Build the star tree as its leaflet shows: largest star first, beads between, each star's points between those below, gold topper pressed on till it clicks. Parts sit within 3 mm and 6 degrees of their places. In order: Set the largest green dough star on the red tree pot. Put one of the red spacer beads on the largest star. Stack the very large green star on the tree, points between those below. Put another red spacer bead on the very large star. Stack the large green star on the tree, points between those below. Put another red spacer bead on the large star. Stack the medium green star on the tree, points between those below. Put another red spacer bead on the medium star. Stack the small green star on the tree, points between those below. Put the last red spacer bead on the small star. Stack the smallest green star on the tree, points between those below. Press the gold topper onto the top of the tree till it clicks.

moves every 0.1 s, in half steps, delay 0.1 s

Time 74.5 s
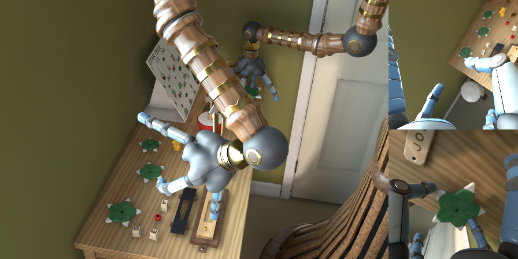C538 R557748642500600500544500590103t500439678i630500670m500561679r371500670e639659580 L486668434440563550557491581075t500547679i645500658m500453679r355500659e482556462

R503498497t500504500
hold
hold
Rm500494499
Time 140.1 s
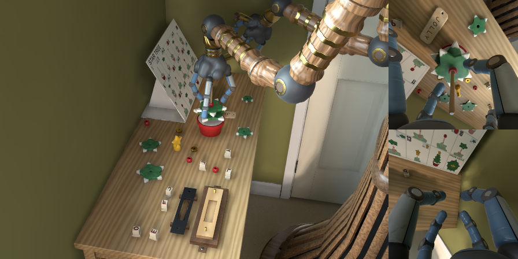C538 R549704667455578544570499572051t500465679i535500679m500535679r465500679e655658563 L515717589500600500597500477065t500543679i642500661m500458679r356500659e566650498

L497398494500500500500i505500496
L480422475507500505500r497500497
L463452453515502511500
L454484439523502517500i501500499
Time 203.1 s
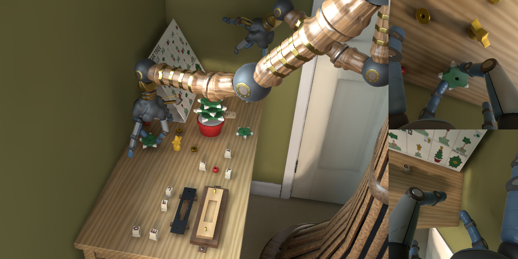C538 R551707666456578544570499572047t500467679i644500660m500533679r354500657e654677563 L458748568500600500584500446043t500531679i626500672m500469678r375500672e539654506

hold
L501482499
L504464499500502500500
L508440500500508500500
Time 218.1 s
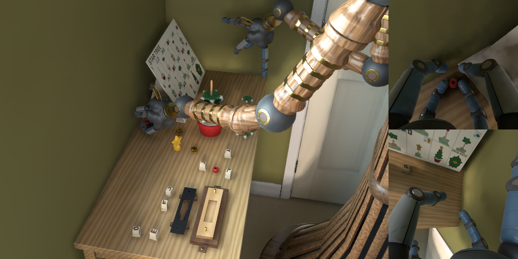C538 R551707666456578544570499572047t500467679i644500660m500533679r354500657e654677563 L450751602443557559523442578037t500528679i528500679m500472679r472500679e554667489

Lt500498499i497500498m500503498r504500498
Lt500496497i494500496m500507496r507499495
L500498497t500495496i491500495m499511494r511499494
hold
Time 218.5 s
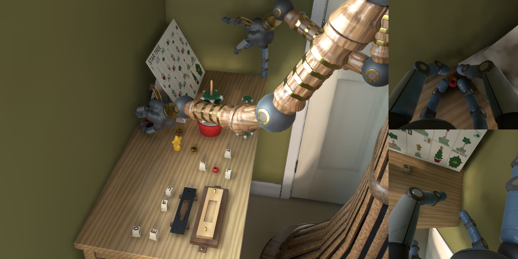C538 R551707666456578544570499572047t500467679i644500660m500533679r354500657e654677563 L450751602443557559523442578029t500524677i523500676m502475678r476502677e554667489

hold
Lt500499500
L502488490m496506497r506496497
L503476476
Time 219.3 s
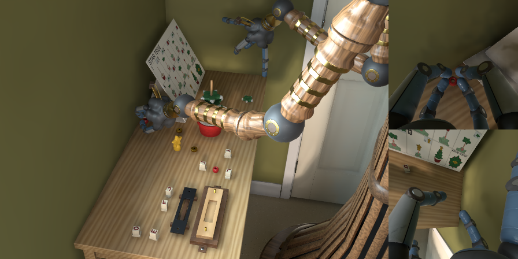C538 R551707666456578544570499572047t500467679i644500660m500533679r354500657e654677563 L451742593443558559523442579023t500520675i517500674m504478676r479504676e562672478

L524398494500506500500
L536400498500506500500
L547404498500508500500
L554408497501508501500
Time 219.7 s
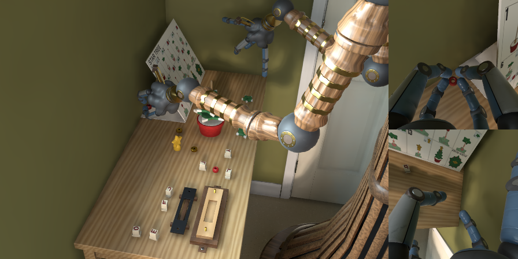C538 R551707666456578544570499572047t500467679i644500660m500533679r354500657e654677563 L456724591446558561526443578023t500520675i517500674m504478676r479504676e569674475

L564414496503506500500
L572420497501506499500
L578426497500508500500
L581432497500508500500
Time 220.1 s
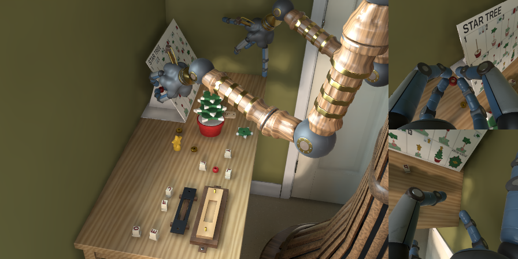C538 R551707666456578544570499572047t500467679i644500660m500533679r354500657e654677563 L472703591449557565531442576023t500520675i517500674m504478676r479504676e582677471

L587438498500506500500
L591444496500506500500
L598454495500508500500
L601462495500508500500
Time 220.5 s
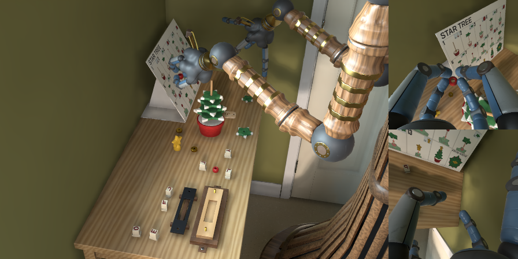C538 R551707666456578544570499572047t500467679i644500660m500533679r354500657e654677563 L491690590453557567534442574023t500520675i517500674m504478676r479504676e594678468

L599478497500508500500e566498486
L591494496500506500500
L565508498
L540514499
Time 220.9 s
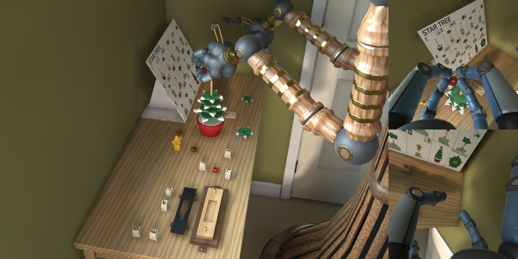C538 R551707666456578544570499572047t500467679i644500660m500533679r354500657e654677563 L510686589456557569538442572023t500520675i517500674m504478676r479504676e606677466

L517512498
hold
hold
hold
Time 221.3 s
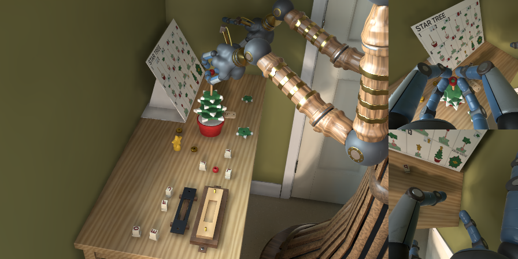C538 R551707666456578544570499572047t500467679i644500660m500533679r354500657e654677563 L515688590456557569538442572023t500520675i517500674m504478676r479504676e610677464

hold
hold
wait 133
L501500499
L501508499500502500500
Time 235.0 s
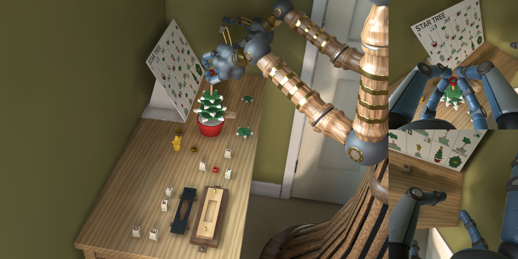C538 R551707666456578544570499572047t500467679i644500660m500533679r354500657e654677563 L515688590456557569538442572023t500520675i517500674m504478676r479504676e610677464

L501516499
L501524499
L500526497
L500520497
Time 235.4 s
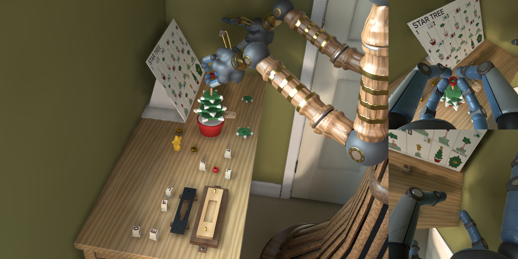C538 R551707666456578544570499572047t500467679i644500660m500533679r354500657e654677563 L515692590457558569539442572023t500520675i517500674m504478676r479504676e611677464

L502512496501500499500
L502508496
L501506499m496506497
L501504499
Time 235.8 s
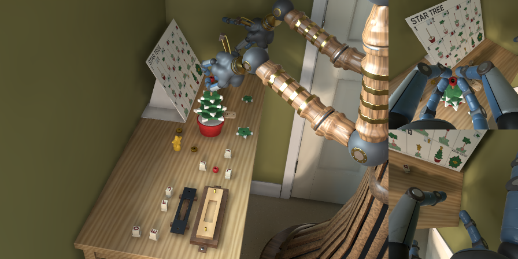C538 R551707666456578544570499572047t500467679i644500660m500533679r354500657e654677563 L515696590457557570538442572023t500520675i517500674m504478676r479504676e612676463

hold
hold
hold
hold
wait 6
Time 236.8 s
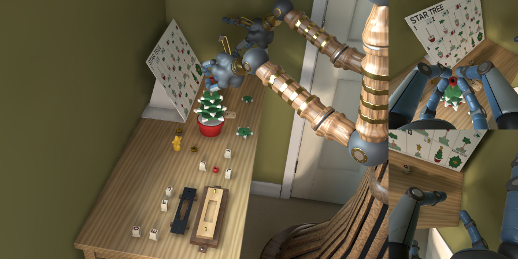C538 R551707666456578544570499572047t500467679i644500660m500533679r354500657e654677563 L515696590457557570538442572023t500520675i517500674m504478676r479504676e612676463

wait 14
L500508497
L500518497
L501530499
L501536499
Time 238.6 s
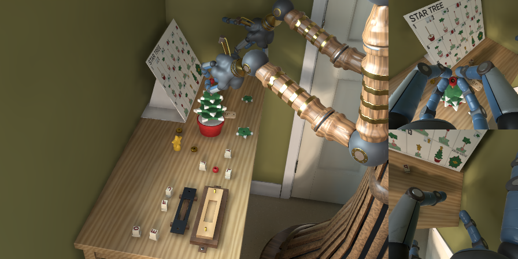C538 R551707666456578544570499572047t500467679i644500660m500533679r354500657e654677563 L515699590457557570538442572023t500520675i517500674m504478676r479504676e613676463

L503540497
L502540496
L502532496
L501520499
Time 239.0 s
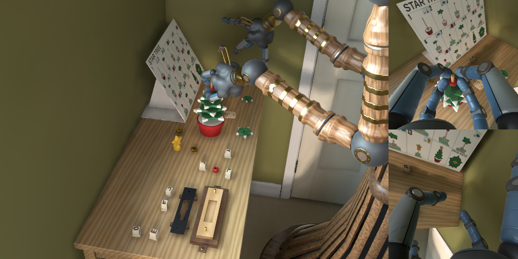C538 R551707666456578544570499572047t500467679i644500660m500533679r354500657e654677563 L515708590457557570538442572023t500520675i517500674m504478676r479504676e614676463

L501508499
hold
hold
hold
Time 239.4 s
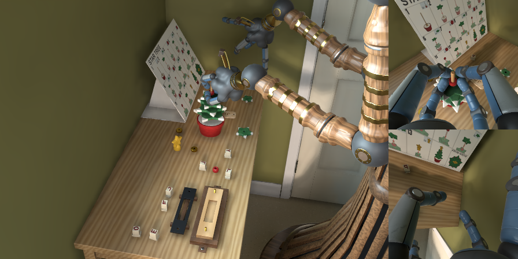C538 R551707666456578544570499572047t500467679i644500660m500533679r354500657e654677563 L515710590457557570538442572023t500520675i517500674m504478676r479504676e614676463

hold
L500500497
hold
L501498499t500501500i501500500m496505497r505496497
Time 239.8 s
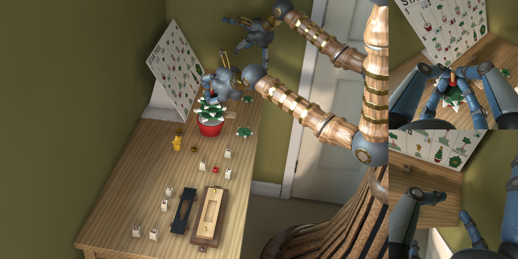C538 R551707666456578544570499572047t500467679i644500660m500533679r354500657e654677563 L515710590457557570538442572023t500520675i517500674m504478676r479504676e614676463

L501494499t500507502i508500503m496498500r497496500
L500492500t500513503i516500504m496490502r489496502
L500492500t500514503i518500505m496487503r486496503
L500492500i513500503m497488502r487498502
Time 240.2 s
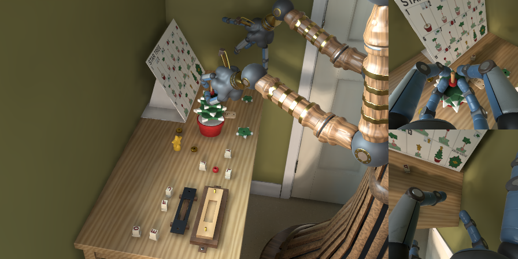C538 R551707666456578544570499572047t500467679i644500660m500533679r354500657e654677563 L515709590457557570538442572038t500529678i527500677m501472677r472501677e613676463

L499492499m499492501
L500492497m499494501r494499501
L500490497
L501490499m500499501r500500501
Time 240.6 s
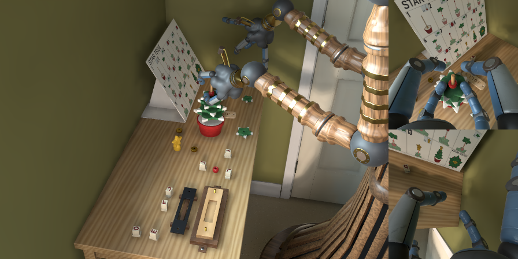C538 R551707666456578544570499572047t500467679i644500660m500533679r354500657e654677563 L514708590457557570538442572053t500536679i536500679m500464678r462500679e613676463

Lm500501500r502500500
hold
hold
R500496497 L500496497
R500486497e499486501 L500486497m500501500e499488501
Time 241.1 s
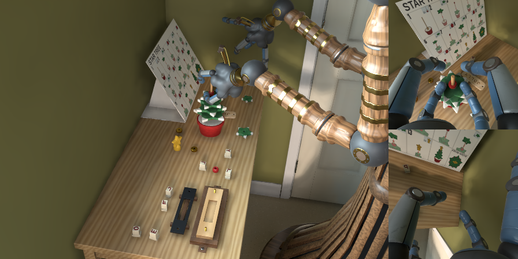C538 R551707666456578544570499572047t500467679i644500660m500533679r354500657e654677563 L514707591457557570538442572054t500536679i536500679m500463679r463500679e613676463

R501470499e500470500 L501472499e499472501
R503458497e499460501 L503458497e499460501
R503450497e497460503 L503450497e497460500
R500448497e497460503 L502450496e496460501
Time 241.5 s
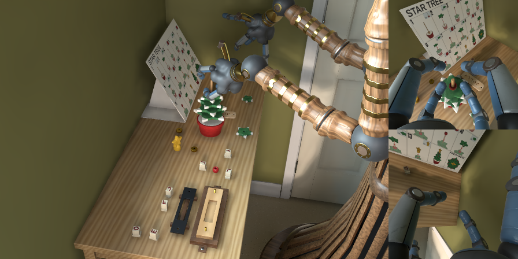C538 R551702666456578544570499572047t500467679i644500660m500533679r354500657e654672563 L514701591457557570538442572053t500536679i536500679m500464679r463500679e613671463

R500452497e497460503 L500452497e496460501
R500458497e499460501 L500456497e497460503
R501460499e499460501 L500460497e499460501
R501458499e499460501 L501458499e499460501
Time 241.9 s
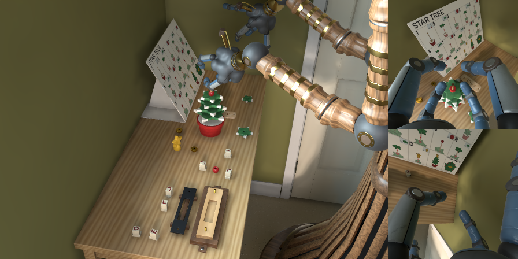C538 R551691666456578544570499572047t500467679i644500660m500533679r354500657e653663563 L514690590457557570538442572053t500536679i536500679m500464679r463500679e613662463

R501460499e500460500 L501460499e497460500
R502460496e500460500 L500460497e497460500
R502458496e500460500 L500458497e499460501
R500462497e500460500 L502462496e499460501
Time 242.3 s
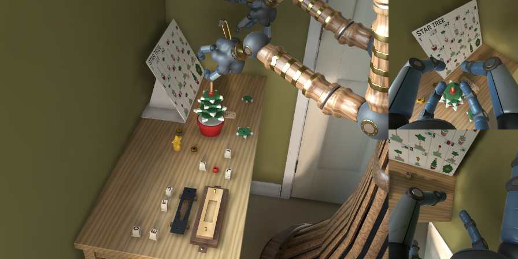C538 R551682666456578544570499572047t500467679i644500660m500533679r354500657e653652563 L514681591457557570538442572053t500536679i536500679m500464679r463500679e613651463

R501474499e501462499 L503476497e500462500
L501490499
hold
hold
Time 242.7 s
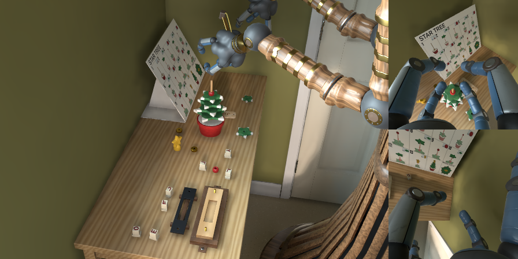C538 R551678666456578544570499572047t500467679i644500660m500533679r354500657e654647563 L514677591457557570538442572053t500536679i536500679m500464679r463500679e613646463

hold
hold
R501486486 L500486492t500499499i498500499m500502499r502500499
R500480476500498500500 L500474482t500499500i499500500m500501500r502500500
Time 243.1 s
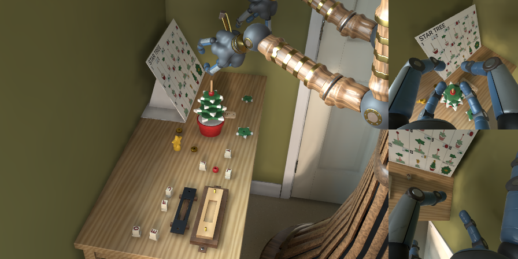C538 R551677665456578544570499572047t500467679i644500660m500533679r354500657e654647563 L514676590457557570538442572052t500536679i536500679m500464679r464500679e613646463

R501486462503486497500 L491474451496498501500
R500494452507474493500 L481482423490496501500
R500502449509468492500 L477494405487494501500
R501508453508466490500 L474506397486492502500
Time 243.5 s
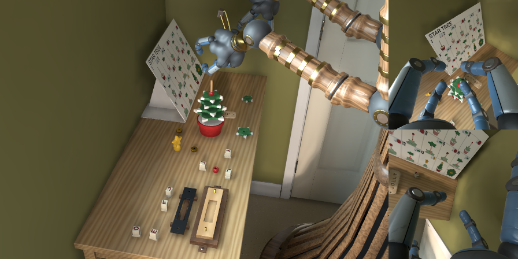C538 R551675657453578541559494580047t500467679i644500660m500533679r354500657e657647560 L511672578455560566537445575051t500535679i535500679m500465679r465500679e617645462

R500510455508466490500 L473514395483492502500
R500512455508466490500 L473518398483492502500
R500514455508464490500 L474524399483492502500
R500516455506464492500 L474528399483492502500
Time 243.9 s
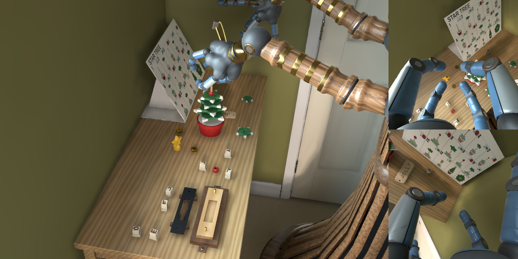C538 R551678647449579533536485592047t500467679i644500660m500533679r354500657e662646557 L506676556451567556534455583051t500535679i535500679m500465679r465500679e625643459

R501518456506466492500 L474530399483492502500
R499518457508466490500 L476532401484492501500
R499518457508466490500 L477536402484492501500
R499520457508464490500 L475538404483492502500
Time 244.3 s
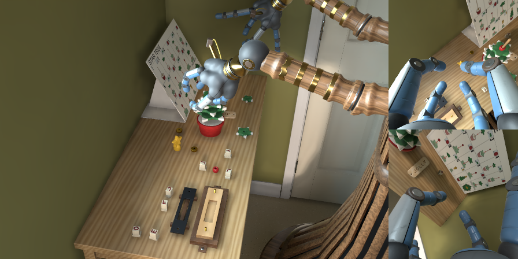C538 R550683636447582522505477597047t500467679i644500660m500533679r354500657e667645556 L499684531447573544529467590051t500535679i535500679m500465679r465500679e631641457

R501520459508464490500 L475542407483492502500
R501520459508466490500 L479548408483492502500e501498483
R499520460508466490500 L479554411483492502500e498500480
R498522459505466490500 L479558414484492503500
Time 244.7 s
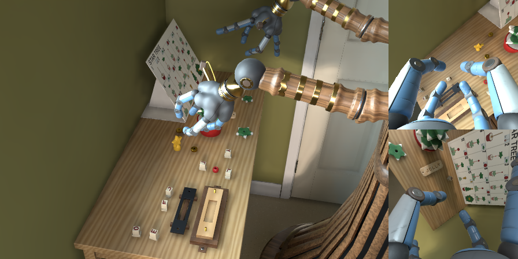C538 R550688627448585514477471593047t500467679i644500660m500533679r354500657e669645557 L494695511444577532524479595051t500535679i535500679m500465679r465500679e631641454

R499524460505466490500 L482564420483492502500
R499524460508466490500 L484572428483492502500
R501524462508466490500 L487578444486492502500
R501524462508466490500 L492578459489494502500
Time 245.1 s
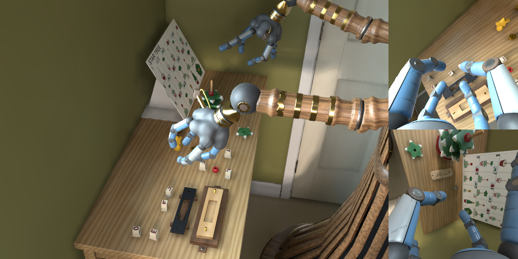C538 R550694618452588505452469582047t500467679i644500660m500533679r354500657e670645559 L489711495442579520519490598051t500535679i535500679m500465679r465500679e630641455

R501526462508464490500 L496560477
R499526463508464490500 L500538492497498500500
R499526463508466490500 L503518497
R500528465508466490500
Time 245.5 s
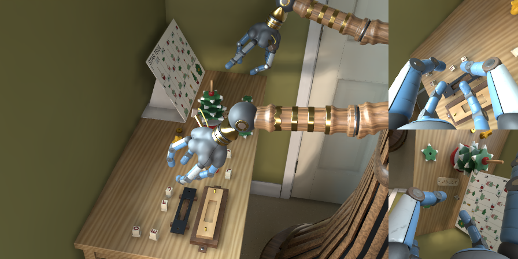C538 R549700610458591499429469563047t500467679i644500660m500533679r354500657e670645561 L489721492441579516518493598051t500535679i535500679m500465679r465500679e629642456

R500530465508466490500
R500530465508466490500
R499530466508466490500
R499530466508466490500
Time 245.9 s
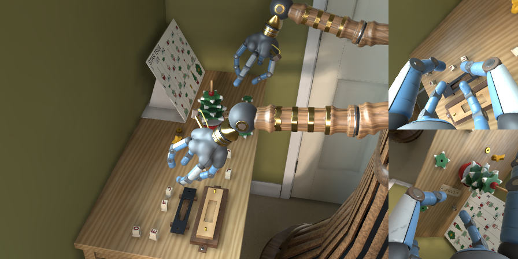C538 R550706603465594495415470543047t500467679i644500660m500533679r354500657e669645563 L489721492441579516517493598051t500535679i535500679m500465679r465500679e629642456

R497532467506466489500
R499534469506466489500
R499534469508466490500
R500534470508466490500
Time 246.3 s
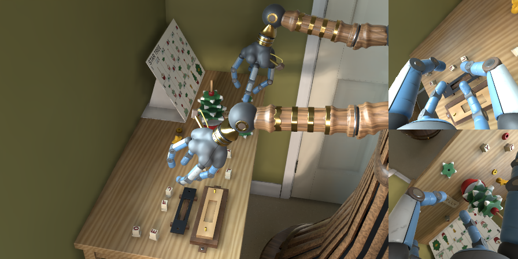C538 R549715596475597492404476514047t500467679i644500660m500533679r354500657e665646566 L489721492441579516517493598051t500535679i535500679m500465679r465500679e629642456

R500536470508466490500
R500538473508466490500
R499538474508466490500
R498538477508466490500
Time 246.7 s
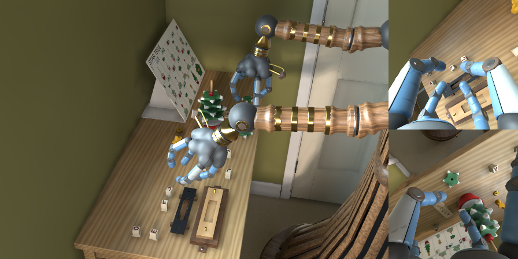C538 R549722590483598492402483490047t500467679i644500660m500533679r354500657e662647568 L489721492441579516517493598051t500535679i535500679m500465679r465500679e629642456

R501540477508466490500
R500540479508464490500
R500542482508466490500
R501544483509466492500
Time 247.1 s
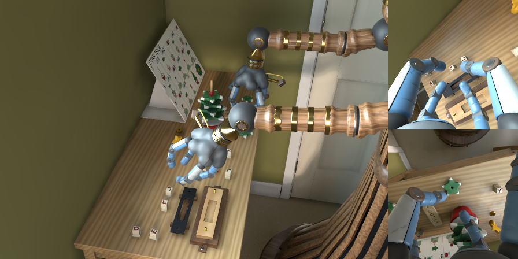C538 R549733585494600495408492461047t500467679i644500660m500533679r354500657e655648570 L489721492441579516517493598051t500535679i535500679m500465679r465500679e629642456

R501548486507468493500
R501552489506470492500
R499546493504480496500
R500534497503490497500
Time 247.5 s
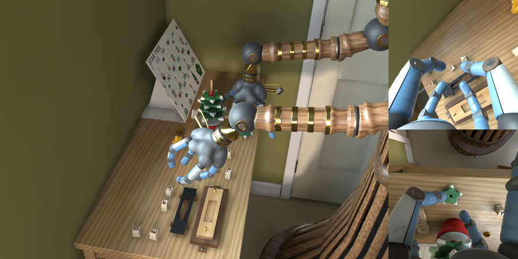C538 R549744583500600499419499442047t500467679i644500660m500533679r354500657e649648571 L489721492441579516517493598051t500535679i535500679m500465679r465500679e629642456

R504518499
hold
hold
hold
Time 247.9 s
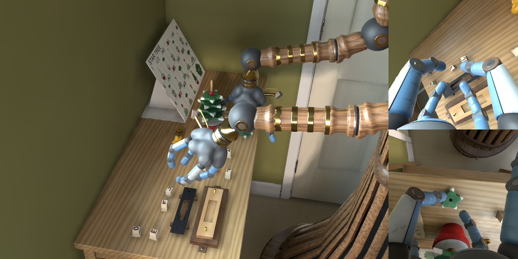C538 R549747583500600500420500440047t500467679i644500660m500533679r354500657e648648571 L489721492441579516517493598051t500535679i535500679m500465679r465500679e629642456

R500498500
hold
hold
R501500501 L501500501
hold
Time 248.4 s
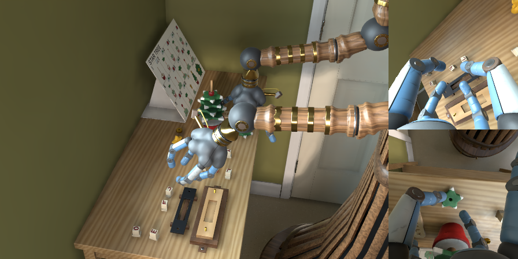C538 R549747583500600500420500440047t500467679i644500660m500533679r354500657e648648571 L489721492441579516517493598051t500535679i535500679m500465679r465500679e629642456

hold
hold
R503506500
R506514500
R506526500
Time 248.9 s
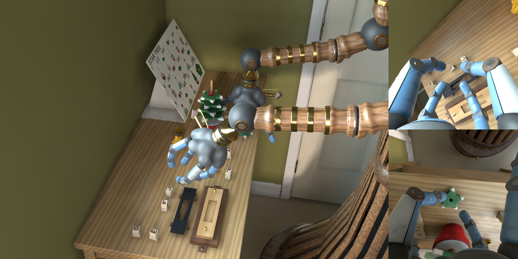C538 R549748583500600500420500440047t500467679i644500660m500533679r354500657e648648571 L489721492441579516517493598051t500535679i535500679m500465679r465500679e629642456

R506534500
R506528500
R504516499
R503506500
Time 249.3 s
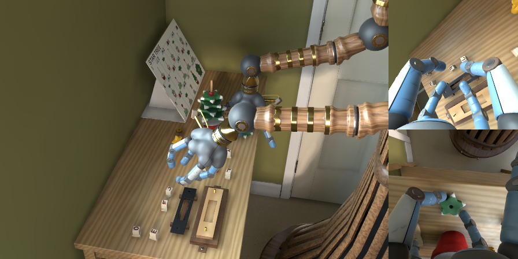C538 R550754583500600500420500440047t500467679i644500660m500533679r354500657e647648571 L489721492441579516517493598051t500535679i535500679m500465679r465500679e629642456

hold
R501500499
R501500499
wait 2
R503500500
R504502499
hold
Rt500500501
Rm500500501
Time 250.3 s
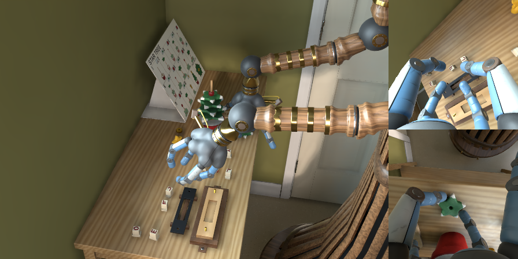C538 R550754583500600500420500440046t500467679i644500660m500533679r354500657e647648571 L489721492441579516517493598051t500535679i535500679m500465679r465500679e629642456

hold
Rt500505500i502500498m500495500
Rm500495500
Rt500506500m500494500
R503502500t500505500m500495500
Rt500502499m500497499r501500501
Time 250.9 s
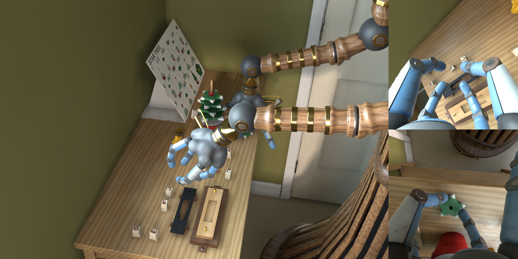C538 R550754583500600500420500440038t500472680i643500661m500530680r354500657e647648571 L489721492441579516517493598051t500535679i535500679m500465679r465500679e629642456

Rt500503498i500500499m500495497r506500505
Rt500505498i498500502m500492497r508500506
Ri497500502r508500506
Ri499500501m500493498r507500505
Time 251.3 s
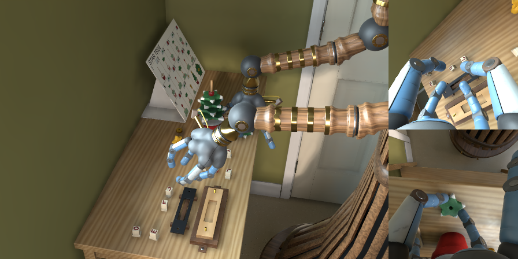C538 R550754583500600500420500440036t500473679i639500664m500529679r360500662e647648571 L489721492441579516517493598051t500535679i535500679m500465679r465500679e629642456

hold
R501504499i501500499r504500503
R501508499r504500503
R501510499
